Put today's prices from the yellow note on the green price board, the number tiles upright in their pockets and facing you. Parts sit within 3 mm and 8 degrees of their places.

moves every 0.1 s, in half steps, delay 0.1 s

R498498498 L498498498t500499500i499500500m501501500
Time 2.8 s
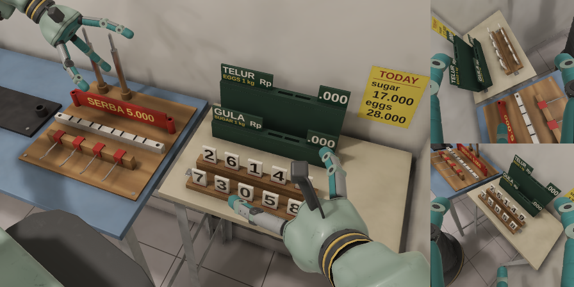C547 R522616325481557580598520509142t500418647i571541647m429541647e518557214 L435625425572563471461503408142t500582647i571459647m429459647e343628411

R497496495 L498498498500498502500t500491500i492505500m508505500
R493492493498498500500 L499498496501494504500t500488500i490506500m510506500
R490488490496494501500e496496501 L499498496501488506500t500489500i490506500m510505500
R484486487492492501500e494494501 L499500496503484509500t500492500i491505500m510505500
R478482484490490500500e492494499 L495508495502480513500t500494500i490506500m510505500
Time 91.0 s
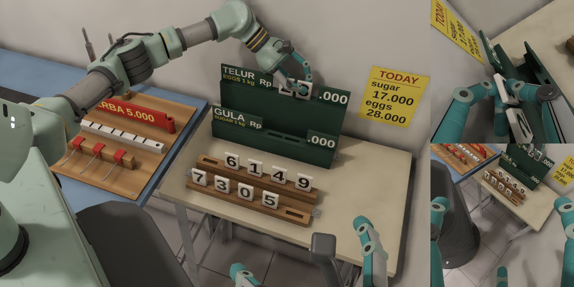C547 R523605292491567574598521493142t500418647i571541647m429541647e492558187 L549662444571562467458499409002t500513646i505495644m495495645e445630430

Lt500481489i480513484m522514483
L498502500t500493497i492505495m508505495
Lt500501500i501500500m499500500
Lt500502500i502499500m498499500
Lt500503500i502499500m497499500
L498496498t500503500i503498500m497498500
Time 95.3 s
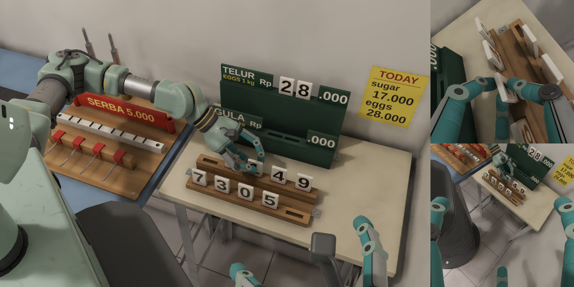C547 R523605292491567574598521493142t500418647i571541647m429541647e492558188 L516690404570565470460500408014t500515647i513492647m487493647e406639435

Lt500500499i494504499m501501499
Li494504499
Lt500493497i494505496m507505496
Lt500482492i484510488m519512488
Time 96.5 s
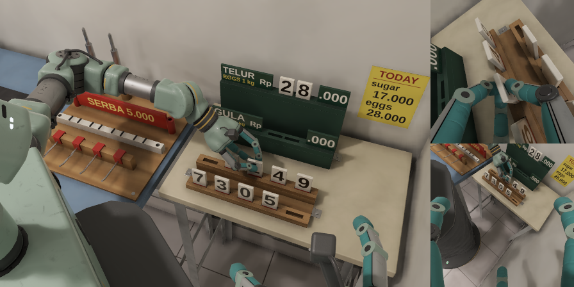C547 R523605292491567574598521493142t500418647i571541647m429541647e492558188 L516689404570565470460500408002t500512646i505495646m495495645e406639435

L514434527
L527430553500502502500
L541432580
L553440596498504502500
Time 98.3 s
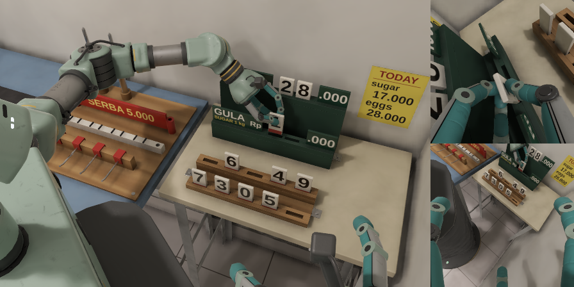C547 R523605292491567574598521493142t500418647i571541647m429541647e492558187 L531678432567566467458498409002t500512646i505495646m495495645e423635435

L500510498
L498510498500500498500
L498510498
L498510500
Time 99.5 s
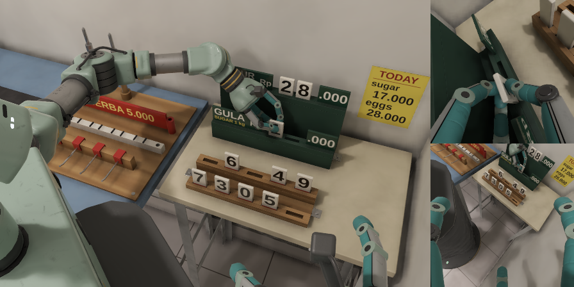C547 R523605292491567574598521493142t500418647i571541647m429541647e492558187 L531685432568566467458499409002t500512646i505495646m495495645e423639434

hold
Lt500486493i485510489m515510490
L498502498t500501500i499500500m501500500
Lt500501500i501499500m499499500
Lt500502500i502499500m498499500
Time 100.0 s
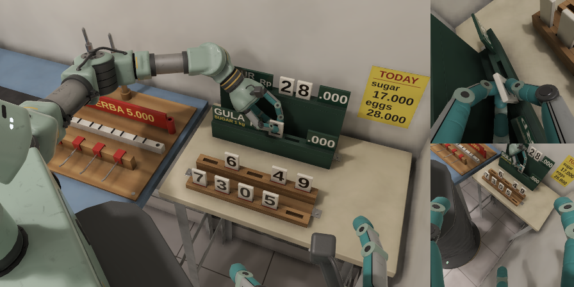C547 R522605292491567574598521493142t500418647i571541647m429541647e492558188 L531685432568566467458499409003t500513647i506494646m494494645e423639434

Lt500503499i502499499m497499499
L498494500t500507499i509496499m492496500
L498476500t500517499i516492500m484492501
L496450499t500515500i518491501m482492501
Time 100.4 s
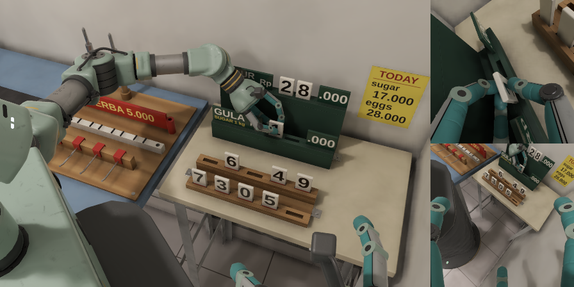C547 R523605292491567574598521493142t500418647i571541647m429541647e492558188 L531685432568566467458499409012t500518646i509492646m491492645e423640434

L494416497t500509500i513494501m486494501
L487392492
L471386481i503499500
L449394467e453442514
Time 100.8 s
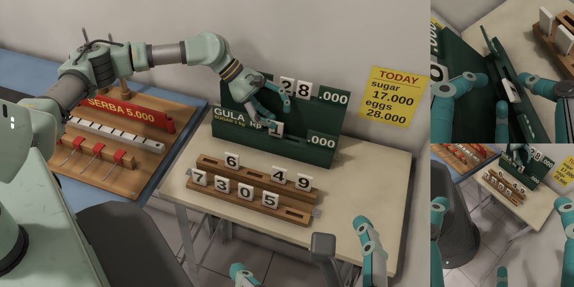C547 R523605292491567574598521493142t500418647i571541647m429541647e492558187 L531674432568566468458499409046t500532646i526484647m474484646e422634435

L423424452i501500500e421450511
L403454441502500502500e402462506
L390492433
L385518428502498502500
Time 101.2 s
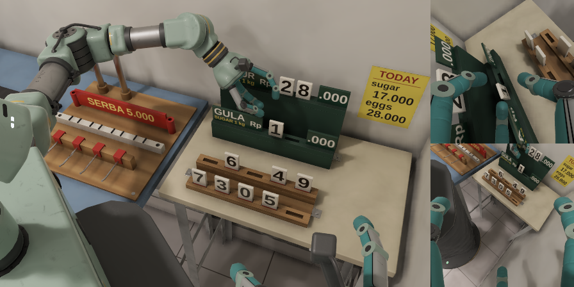C547 R523605292491567574598521493142t500418647i571541647m429541647e492558187 L520660425568566468458499409047t500532646i527484646m473484646e410625437

L386540428
L388550430502498502500
L395558436
L403560439
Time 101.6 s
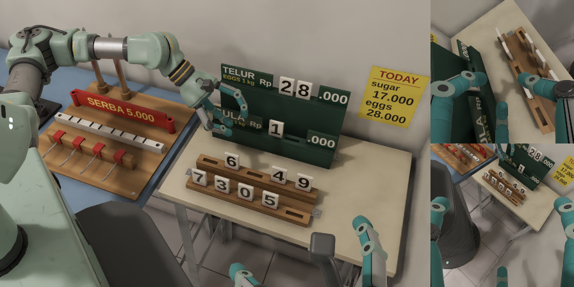C547 R522605292491567574598521493142t500418647i571541647m429541647e492558188 L501665414567567470460500409047t500532646i527484646m473484646e390624435

L416558447
L430552456500500500500
L449542467
L464532476
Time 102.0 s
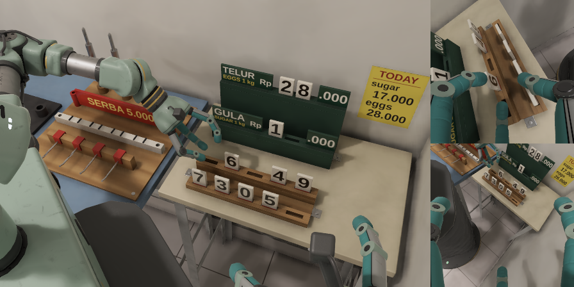C547 R522605292491567574598521493142t500418647i571541647m429541647e492558188 L485675404567568471460500408047t500532646i527484647m473484646e377623431

L480518486
hold
hold
L498498498
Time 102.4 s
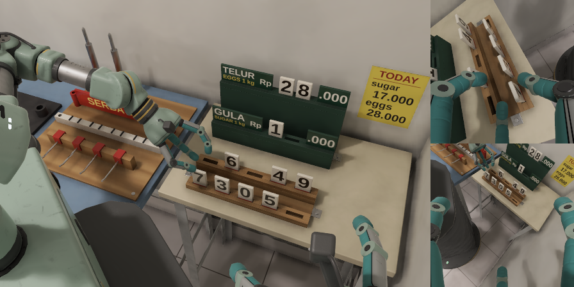C547 R522605292491567574598521493142t500418647i571541647m429541647e492558188 L481680402567568471460500408047t500532646i527484647m473484646e374622430

hold
hold
L498522498t500496500i496502500m504502500
L499546496
L499562496i496502500m504502500
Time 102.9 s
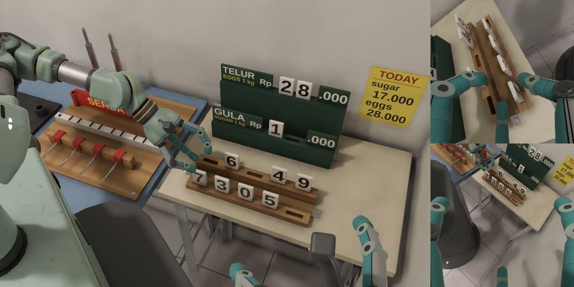C547 R522605292491567574598521493142t500418647i571541647m429541647e492558188 L481681402567568471460500408046t500531646i527484647m473484646e374622430

L498558498t500496500i496503500m504503500
L498548500i496503500m504503500
L498536500t500496500i496503500
L498520500t500496500i496502500m504502500
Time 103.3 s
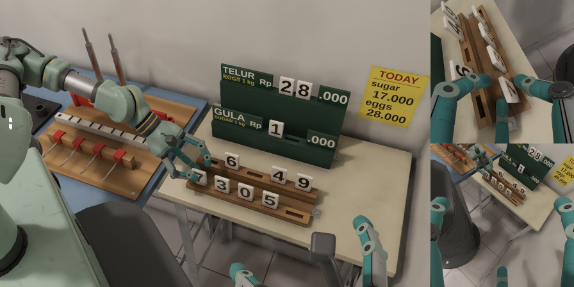C547 R523605292491567574598521493142t500418647i571541647m429541647e492558188 L481691401567568470460500408035t500526646i522488647m478487646e376626431

Li496502500m504502500
L498500498t500496500i496502500m504502500
Lt500496501i496502500m504502500
Li496502500m504502500
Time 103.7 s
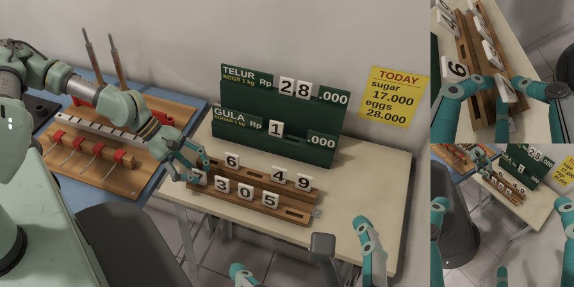C547 R522605292491567574598521493142t500418647i571541647m429541647e492558188 L481694401567568471460500408025t500522646i517490647m482490646e377627431

Lt500496500i496502500m504502500
Lt500495500i496503500m504503500
Lt500495500i496503500m504503500
Lt500495500i495503500m504503500
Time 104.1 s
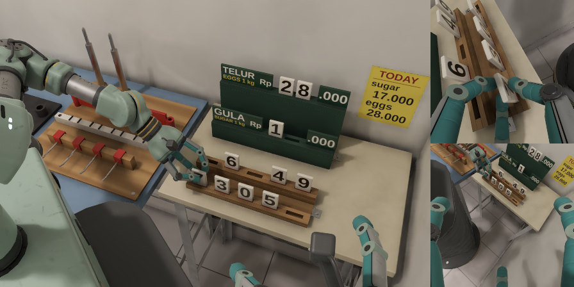C547 R522605292491567574598521493142t500418647i571541647m429541647e492558188 L481694401567568471460500408015t500517647i513492647m487492647e377627431

Lt500500499i499500500m505503500
Lt500500499m505503499
Lm506504499
Lt500493498i492505496m507505496
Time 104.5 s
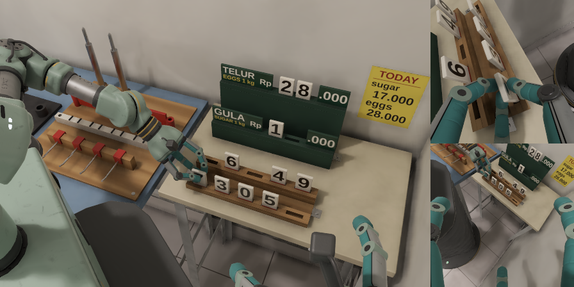C547 R522605292491567574598521493142t500418647i571541647m429541647e492558188 L481694401567568471460500408010t500516647i511493647m491494647e377627431

Lt500483492i480512487m518511487
Lt500475485i471517477m526517476
Lt500473483i473517476m527518474
L498488498i473517476m527517475
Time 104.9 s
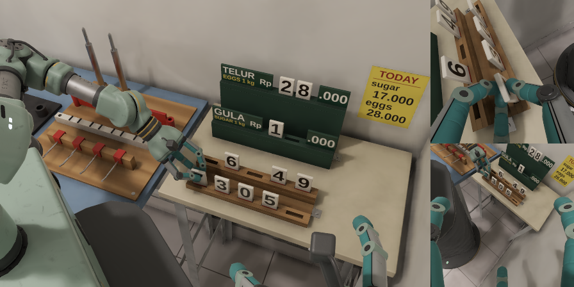C547 R522605292491567574598521493142t500418647i571541647m429541647e492558188 L481694401567568471460500408002t500514646i506495645m495495645e377627431

L498470500t500475484
L506446501
L515426507
L536414514
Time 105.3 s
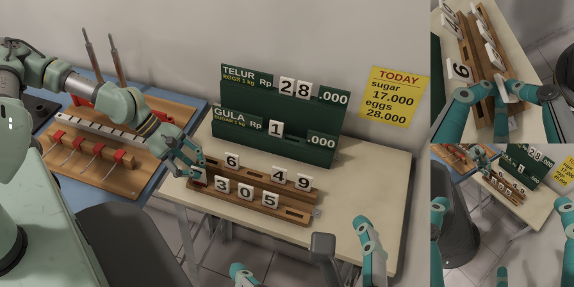C547 R522605292491567574598521493142t500418647i571541647m429541647e492558188 L481690401567568471460500408002t500513646i505495645m495495645e376626430

L561410525
L583410534e569496524
L597414541498502502500e587500527
L602420544e595496526
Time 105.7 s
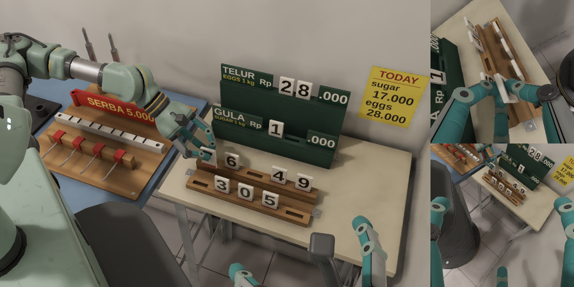C547 R522605292491567574598521493142t500418647i571541647m429541647e492558188 L490676405567568471460500408002t500513646i505495645m495495645e381625433

L604426544e606500522
L606432544500502500500
L610436547500502500500
L614448548498502500500
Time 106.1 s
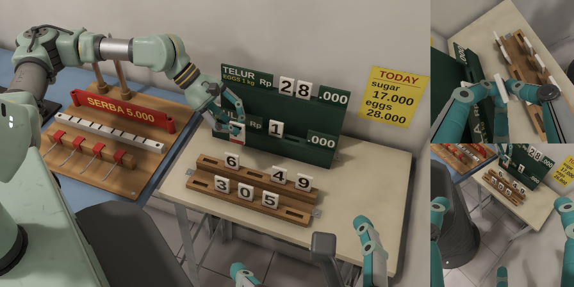C547 R523605292491567574598521493142t500418647i571541647m429541647e492558188 L508663413566568469459498409002t500513646i505495645m495495645e398624437

L617458550498502500500
L615478550
L608502547500502500500
L591534540
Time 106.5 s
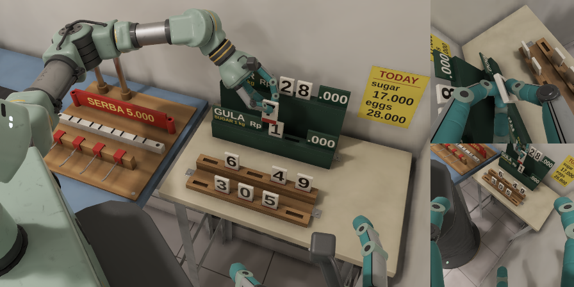C547 R523605292491567574598521493142t500418647i571541647m429541647e492558188 L528656422565568467457497410002t500513646i505495645m495495645e419624437

L566564528
L540584517
L517586509
L503576505
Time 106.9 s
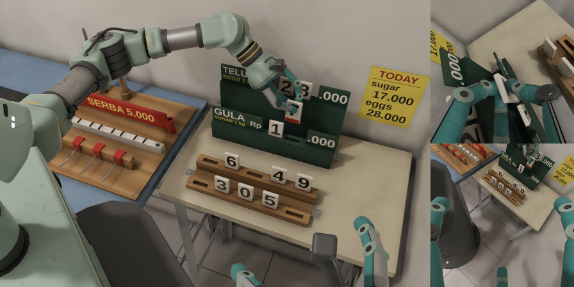C547 R523605292491567574598521493142t500418647i571541647m429541647e492558187 L541665427565568466456497410002t500513646i505495645m495495645e433629434

L498560502
L498540500
L498520498
hold
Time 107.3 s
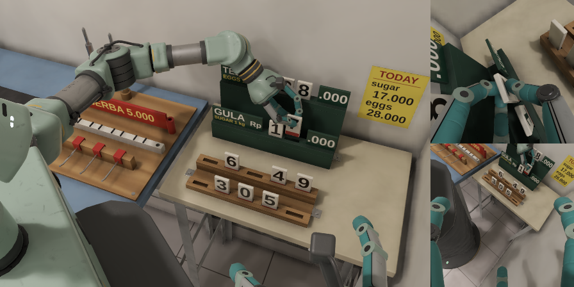C547 R522605292491567574598521493142t500418647i571541647m429541647e492558187 L542677428565568467457497410002t500513646i505495645m495495645e434635432

hold
hold
hold
L498502498502498500500
L498504498
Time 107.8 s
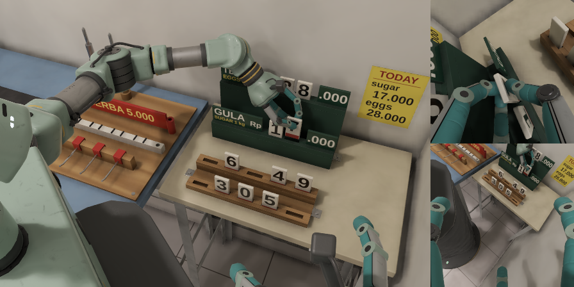C547 R523605292491567574598521493142t500418647i571541647m429541647e492558187 L542678428565568467457497410002t500513646i505495645m495495645e434636432

L498508498502498500500
L498510498
L498512498
L498512498
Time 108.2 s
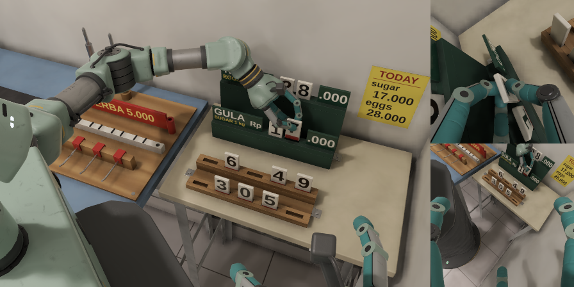C547 R523605292491567574598521493142t500418647i571541647m429541647e492558187 L542680428565569468458498409002t500513646i505495645m495495645e434636432

L498512500
L498512500
L498512498
L498512498
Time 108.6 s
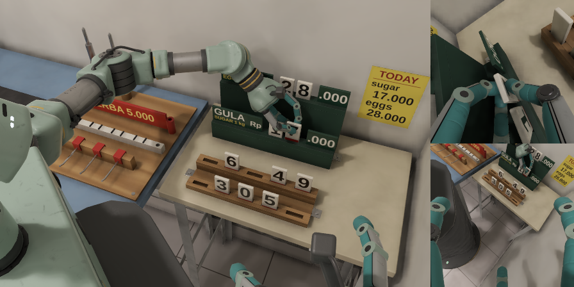C547 R523605292491567574598521493142t500418647i571541647m429541647e492558187 L542682428565569468458498409002t500513646i505495645m495495645e434638432

L498510500
L498510500
L498506500
hold
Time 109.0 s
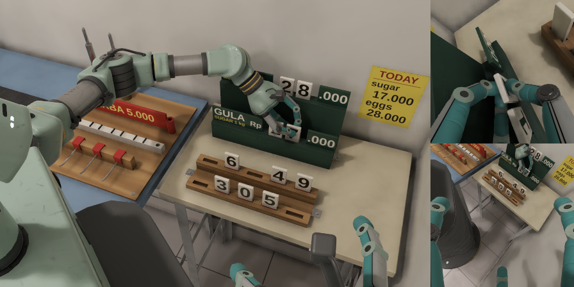C547 R523605292491567574598521493142t500418647i571541647m429541647e492558187 L542684428565569468458498409002t500513646i505495645m495495645e434639431

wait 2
L498502500t500481489i479514483m521514482
L498504500t500493497i492505495m508505495
Lt500501500i501500500m499500500
Lt500502500i502499500m498499500
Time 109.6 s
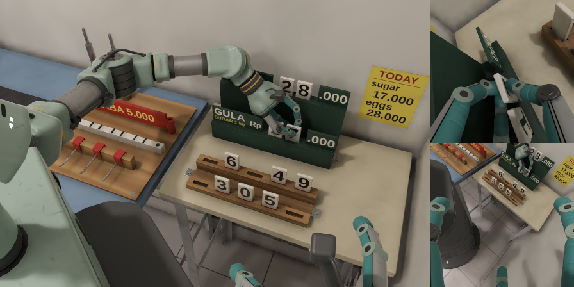C547 R522605291491567574598521493142t500418647i571541647m429541647e492558187 L542685428566568468458498409003t500514646i506495645m495495646e435639431

Lt500503500i502499500m497499500
L498496498t500503500i503498500m497498500
L498472498t500513500i512494501m485492500
L496444499t500520500i520490501m478489500e498464510
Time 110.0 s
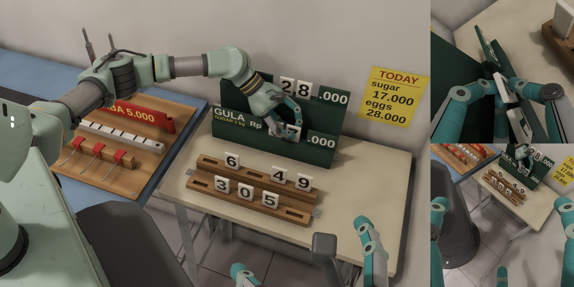C547 R523605292491567574598521493142t500418647i571541647m429541647e492558187 L542685428565569468458498409011t500518646i509493645m491493646e435640431

L496410499t500525500i526487501m474487501e496446513
L492388497t500526500i527486501m474486501e493436515
L478378488t500526500i527485500m475486500e483440515
L457382480t500527500i526485500m475486500e460440518
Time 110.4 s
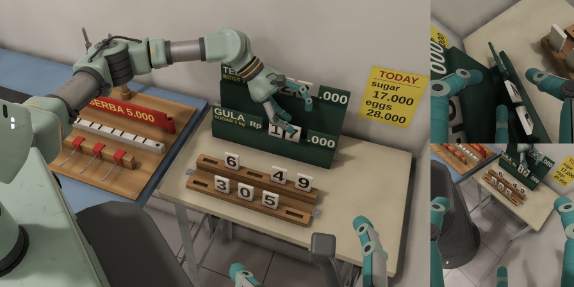C547 R523605292491567574598521493142t500418647i571541647m429541647e492558187 L542671427565569468458498409073t500548647i537479647m463478647e434632433

L431396466t500527500i525485500m475486500e432448519
L410412456t500518500i522487499m478488499
L397428450i514492499
L397442448t500507499m493496499
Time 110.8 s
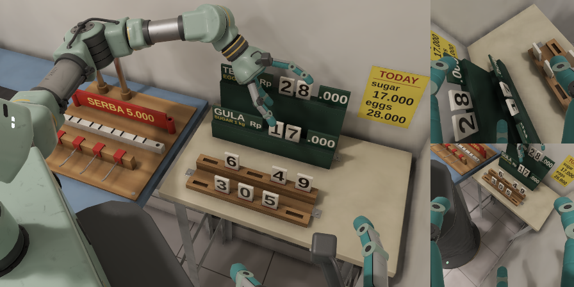C547 R523605292491567574598521493142t500418647i571541647m429541647e492558187 L530654422565569469458499409139t500578647i567461647m433461647e423623437

L407456450
L421468454t500502499
L439478463t500499500
L456484472
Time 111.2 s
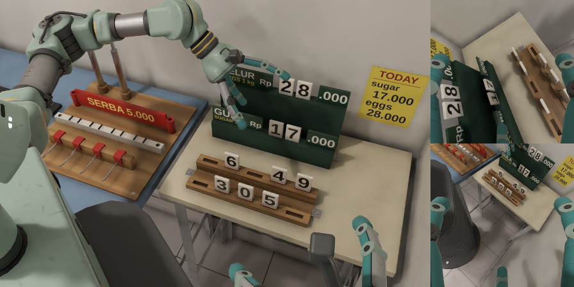C547 R522605292491567574598521493142t500418647i571541647m429541647e492558187 L515647414565569469458499409142t500582646i571459646m429459646e408618438

L474490483
hold
hold
L498498498500500500500
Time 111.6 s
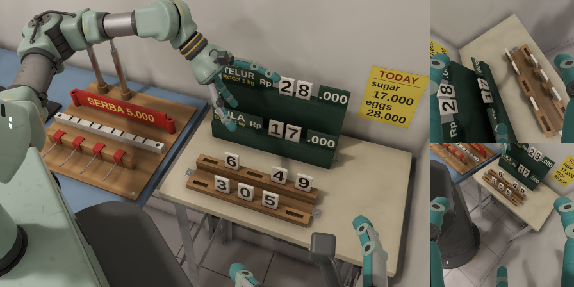C547 R522605292491567574598521493142t500418647i571541647m429541647e492558188 L510645411565569468458498409142t500582646i571459646m429459646e403617438

hold
hold
hold
hold
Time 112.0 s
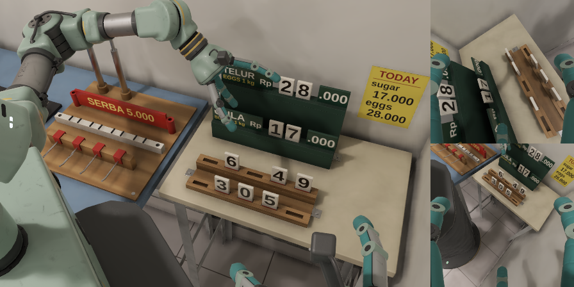C547 R523605292491567574598521493142t500418647i571541647m429541647e492558188 L510645411565569468458498409142t500582646i571459646m429459646e403617438

hold
hold
hold
hold
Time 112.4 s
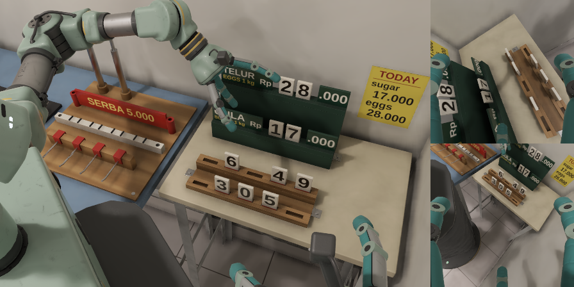C547 R522605292491567574598521493142t500418647i571541647m429541647e492558188 L510645411565569468458498409142t500582646i571459646m429459646e403617438

hold
hold
hold
hold
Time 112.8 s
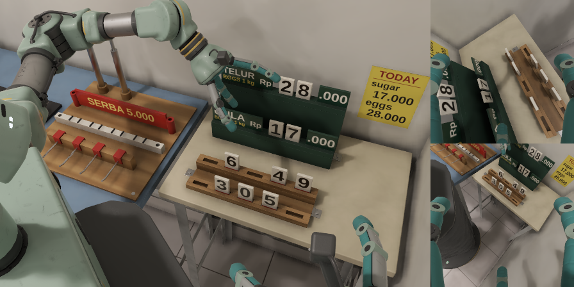C547 R522605292491567574598521493142t500418647i571541647m429541647e492558188 L510645411565569468458498409142t500582646i571459646m429459646e403617438

hold
hold
hold
hold
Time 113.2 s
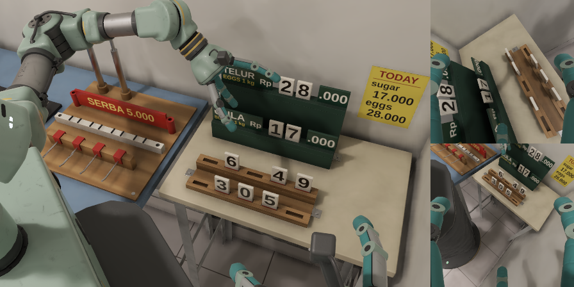C547 R523605292491567574598521493142t500418647i571541647m429541647e492558188 L510645411565569468458498409142t500582646i571459646m429459646e403617438

hold
hold
hold
hold
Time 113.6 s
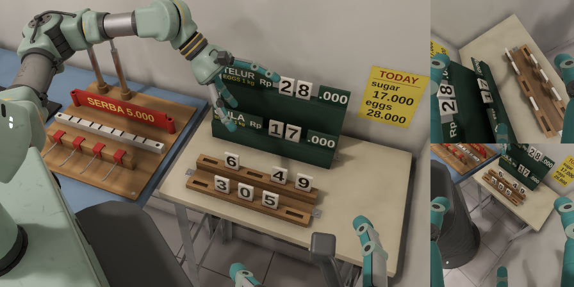C547 R523605292491567574598521493142t500418647i571541647m429541647e492558188 L510645411565569468458498409142t500582646i571459646m429459646e403617438

done
